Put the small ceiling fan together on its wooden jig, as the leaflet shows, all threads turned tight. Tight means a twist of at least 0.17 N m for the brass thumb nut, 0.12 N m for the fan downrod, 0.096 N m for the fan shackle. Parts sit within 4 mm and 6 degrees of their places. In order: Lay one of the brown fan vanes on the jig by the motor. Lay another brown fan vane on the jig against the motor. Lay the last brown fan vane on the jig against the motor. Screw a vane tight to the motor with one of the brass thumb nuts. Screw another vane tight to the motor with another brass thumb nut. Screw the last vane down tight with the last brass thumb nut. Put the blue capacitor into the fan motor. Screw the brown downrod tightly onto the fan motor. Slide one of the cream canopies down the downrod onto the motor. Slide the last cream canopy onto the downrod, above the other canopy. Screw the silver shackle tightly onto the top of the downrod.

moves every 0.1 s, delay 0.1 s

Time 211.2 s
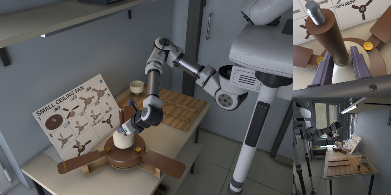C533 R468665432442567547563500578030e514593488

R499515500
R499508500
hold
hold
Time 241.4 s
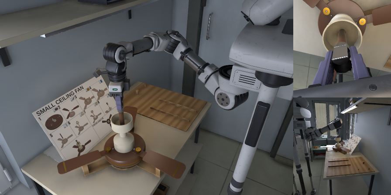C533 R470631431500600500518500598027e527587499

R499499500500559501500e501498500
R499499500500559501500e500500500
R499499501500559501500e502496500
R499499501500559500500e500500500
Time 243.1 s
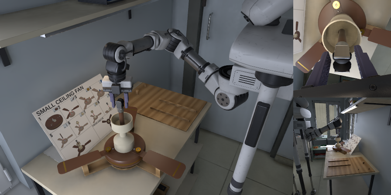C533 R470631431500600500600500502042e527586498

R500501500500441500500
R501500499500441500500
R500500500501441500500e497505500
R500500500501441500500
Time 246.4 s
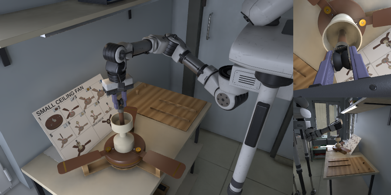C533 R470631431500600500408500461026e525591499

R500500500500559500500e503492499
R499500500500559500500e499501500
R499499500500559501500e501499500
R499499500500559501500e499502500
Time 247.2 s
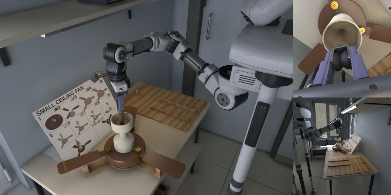C533 R470631431501600500474500597026e527587499

R499499500500559501500e501498500
R499499500500559501500e499502500
R499499500500559501500e501498500
R499499500500559501500e500500500
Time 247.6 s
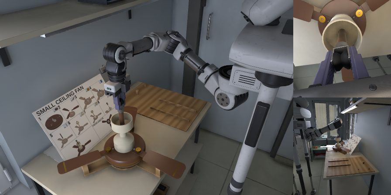C533 R470631431500600500556500583026e527587499

R499499500500560501500e501497499
R499499500500559500500e500500500
R499499501500559501500e503494499
R499499500500555501516
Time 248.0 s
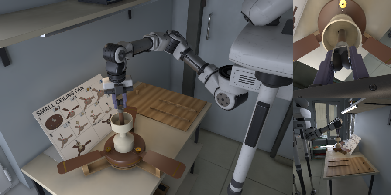C533 R470631431501600500599499512026e527587499

R499499500500536500500
hold
hold
hold
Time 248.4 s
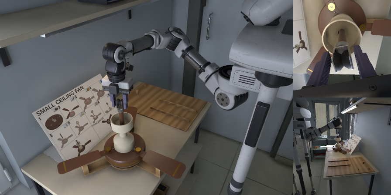C533 R469631431501600500595499469042e528583498

hold
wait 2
R501500501500477500500
R501500501501453500500
R500500500501442500500e489523504
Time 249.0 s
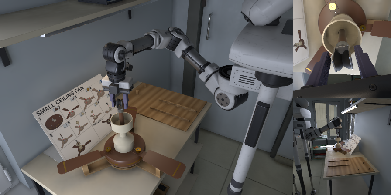C533 R469631431500600500598500481042e528584498

R500501500500441500500
R500501500500441500500
R500500500500441500500
R500500499500441500500e496508500
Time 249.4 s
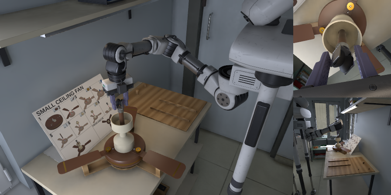C533 R469631431500600500579500561042e524593500

R500500500500441500500e498504500
R500500500501441500500e500500500
R500500500501441500500e500499499
R500500500500441500500e501498500
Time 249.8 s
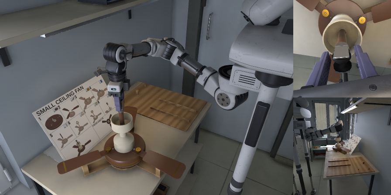C533 R469631431500600500505500600042e523595499

R500500500500441500500e501498500
R500500500500441500500
R500500500500441500500e500500500
R500500500500441499500
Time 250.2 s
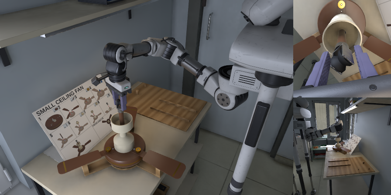C533 R470631431500600500428499569042e523596499

R500500500500441500500e502496500
R500500500500441500500
R500500501500441500500e501498500
R500500500500441500500e500499500
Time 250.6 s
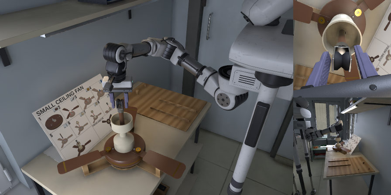C533 R469631431500600500400500491042e523596500

R500500500500441500500e501497500
R500500500501441500500e500499499
R500500500501445500460
R500500500500465500460
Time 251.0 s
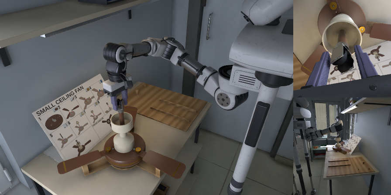C533 R469631431500600501450500413042e522596499

R500500500500486500460
hold
hold
R500500500500501499470
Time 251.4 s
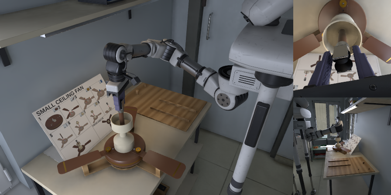C533 R469631431499600500470500405027e522597499

hold
R500500500500500500500
hold
hold
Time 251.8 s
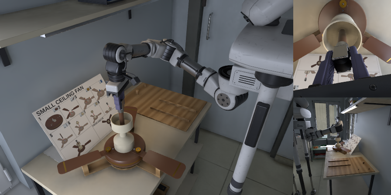C533 R469631431500600501470500405027e522597499

R500500500500524500500
R500500500500548500500
R500500500499558500500
R500500500499558501500
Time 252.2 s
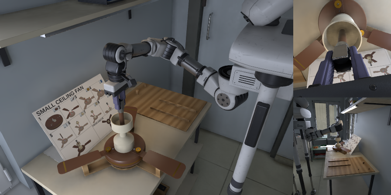C533 R469631431500600501440501420027e523594499

R500500500500559501500
R499500500500559501500e505489499
R499500500500559501500
R499500500500559501500e501499501
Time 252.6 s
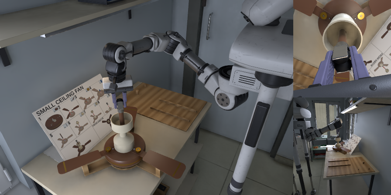C533 R470631431501600500400501492027e526587499

R500500500500559501500e502499501
R499500500500559501500e500503502
R499500500500559501500e501499501
R499500500500559501500e499503501
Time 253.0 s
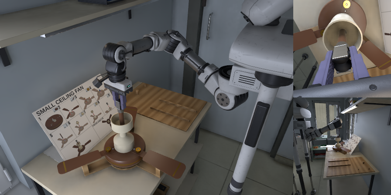C533 R470631431501600500429501570027e527587499

R499500500500559501500e501498500
R499500500501559501500e500501500
R499499500501560501500e502497500
R499499500500560501500e500500500
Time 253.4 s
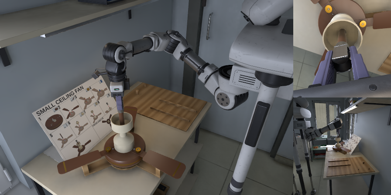C533 R470631431501600500506500600027e527587499

R499499500500559501500e500500500
R499499500501559501500e499501500
R499499500500559500500e500499500
R500499500500559500500e501498500
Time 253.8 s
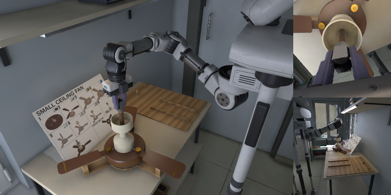C533 R470631431500600500580500560027e526587499

R500499500500559501500
R499499500500555500515e508485497
R499499500500535500500
R500499500500514501500
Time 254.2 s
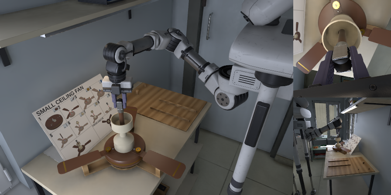C533 R470631431500600500598500481027e528584498

hold
hold
R500500500
hold
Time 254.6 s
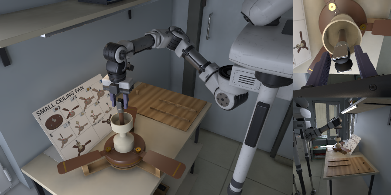C533 R469631431499600500595501469042e529582498

hold
R500500500500476499500
R500500500500452499500
R500501500500442499500
R500501500501441500500e489523503
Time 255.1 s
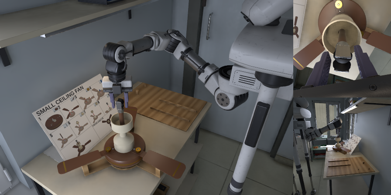C533 R469631431500600500599500513042e527586498

R500500500500441500500
R500500500500441500500
R500500500500441500500e497506500
R500501500500441500500
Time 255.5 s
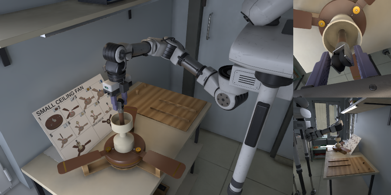C533 R469631431500600500555500583042e523595499

R500500500500441500500e499502500
R500500500500441500500e501498500
R500500500500441500500e502496500
R500500500500441500500e501498500
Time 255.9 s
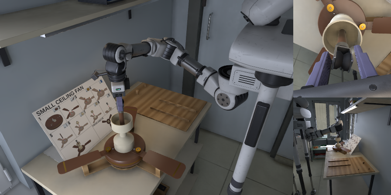C533 R469631431500600500473500596042e523595499

R500500500500441500500
R500500500500441500500e501499501
R500500500500441500500
R500499500500441500500e502496500
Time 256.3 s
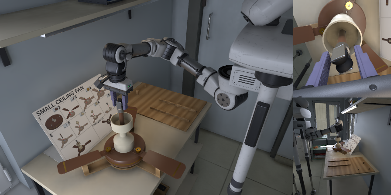C533 R469631431500600500406500533042e523595499

R500501500500441500500
R500500501500441500500e501498500
R500500500500441500500e500499500
R500499500500441500500e501496499
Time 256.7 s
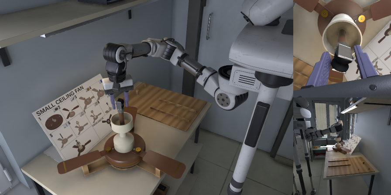C533 R469631431500600500413500450042e523595500

R500500500500441500500e500499499
R500500500500445500460
R500500500500465500460
R500501500500486500460
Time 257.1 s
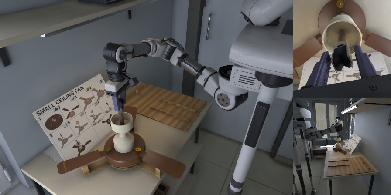C533 R469631431500600500465500406042e523596500

hold
R500500500501500500471
hold
hold
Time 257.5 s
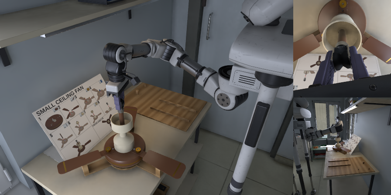C533 R469631431500600500470500405026e522597499

hold
R500500500500524500500
R500500500500548500500
R500500500500558500500
R500499500500559500500
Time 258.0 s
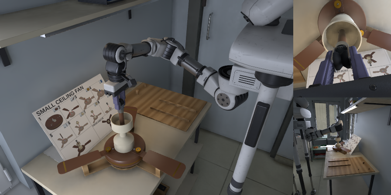C533 R469631431500600500440500420026e523594499

R500499500500559500500
R500499500500559500500e505489499
R500499500500559500500e503493499
R500499500500559501500e500500500
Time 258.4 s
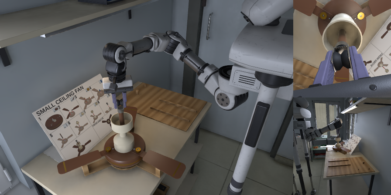C533 R470631431500600500400500492026e526587499

R500499500500559501500
R499499500500559500500e500500500
R499499500500559501500e500501501
R499499500500559501500e498504501
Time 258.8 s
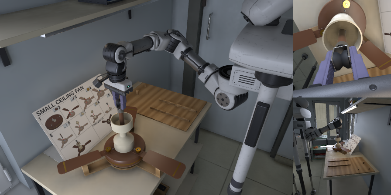C533 R470631431501600500429500570026e527586498

R499499500500560501500e501498500
R499499500500560501500e500500500
R499499500500559501500e502496499
R499499500500559501500e500500500
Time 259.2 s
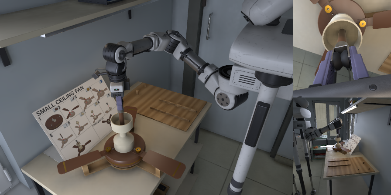C533 R470631431501600500507500600026e527587499

R499499500501559501500e499502500
R499499501501559501500e499501500
R499499501500559501500e501499500
R499499501501559501500e501497499
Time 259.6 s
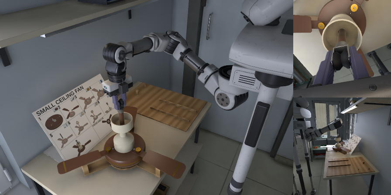C533 R470631431501600500580500560026e526587499

R499499501501559500500
R499499501501556500516e507483496
R500498501501536501500
hold
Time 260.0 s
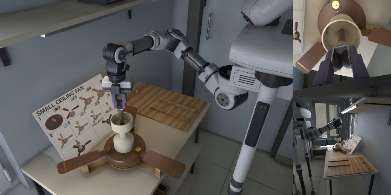C533 R470632431500600500597499474026e529583498

R500498501501502500500
hold
hold
R500501500500500500500
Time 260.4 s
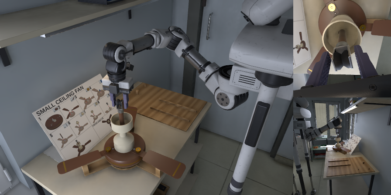C533 R470631431500600500595500469042e529582498

hold
hold
hold
R500500500500478500500
R500500500500456500500
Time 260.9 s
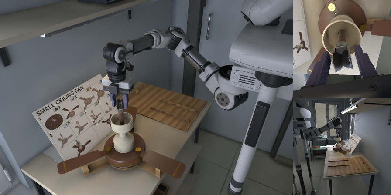C533 R470631431500600500596500472042e529582498

R500500500500447500500
R500500500500446500500e490521503
R500500500500446500500
R500501500500446500500
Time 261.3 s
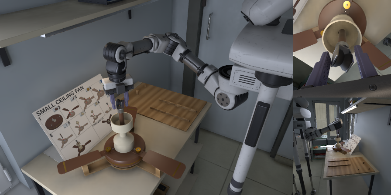C533 R470631431500600500589500546042e526589499

R500501500501446500500
R500500499501446500500e497505499
R500500500500446500500
R500499500500446500500e501499500
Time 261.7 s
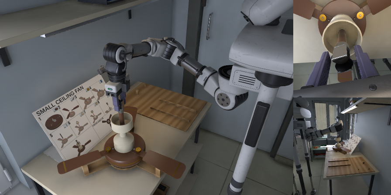C533 R469631431500600500530500595042e523595499

R500500500500446500500e501497500
R500500500500446500500e500499500
R500500500500446500500e501498500
R500500500500446500500
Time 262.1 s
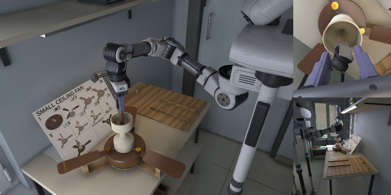C533 R470631431500600500454500589042e523595500

R500500500500446500500e501497500
R500500500500449500497
R500500501500468500500
R500501500500488500500
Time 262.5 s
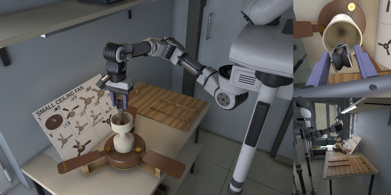C533 R470631431500600500406500535042e523595500

R499500500500498500500
R500500500500500500497
hold
R500500500500500500497
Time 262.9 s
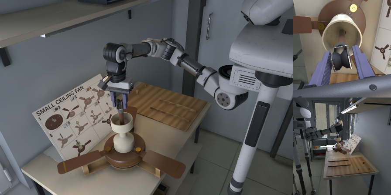C533 R469631431500600500405500531036e522596500

hold
R500500500500500500497
hold
R500500500500500500497
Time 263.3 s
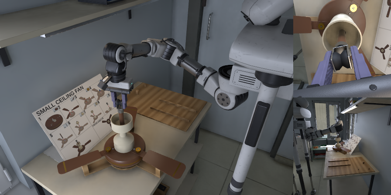C533 R469631431500600500405500530030e522596500

hold
R500500500500500500497
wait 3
R500500500500521500500
R500500500500542500500
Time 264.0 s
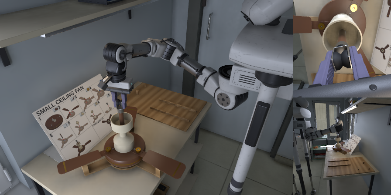C533 R470631431500600500405500530027e522596500

R500500500500551500500
R499499500500552500500
R499499500500552500500
R499499500500552500500e504491498
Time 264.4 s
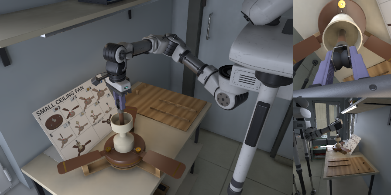C533 R470631431500600500444500583027e525590499

R499499500500552500500e503495499
R499499500500552500500e500499499
R499499500500552501500e500499500
R499499500500552501500e499502500
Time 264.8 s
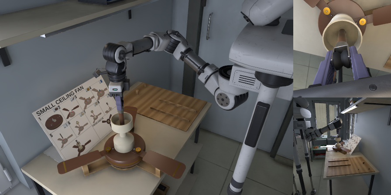C533 R470631431501600500516500599027e527587499

R499499500500552500500e500500500
R500499500500548500500
R500499500500531500500
R500499500500513500497
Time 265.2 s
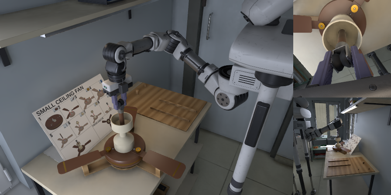C533 R469631431500600500577500564032e527586498

R500499499500504500500
hold
hold
R500499500500501500507
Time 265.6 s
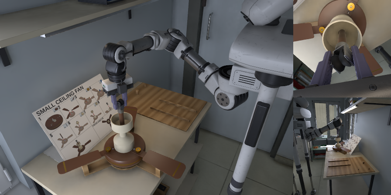C533 R469631431500600500583500555033e528584498

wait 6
R500498500500501500510
R500498500500501500509
hold
hold
hold
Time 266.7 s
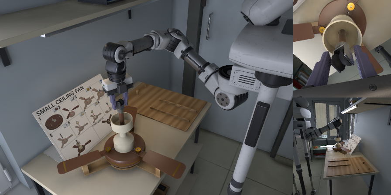C533 R469631431500600500584500555043e528584498

R500501500
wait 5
R500501500
hold
hold
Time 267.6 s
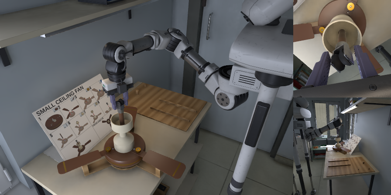C533 R469631431500600500584500554042e528584498

hold
R500490500
R501479500e500496497
R502469499e496502497
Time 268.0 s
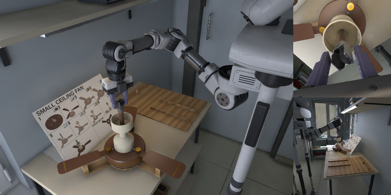C533 R469629431500600500584500554042e528584498

R507467500e498501498
R524475503e510497508
R542487505
R553495506
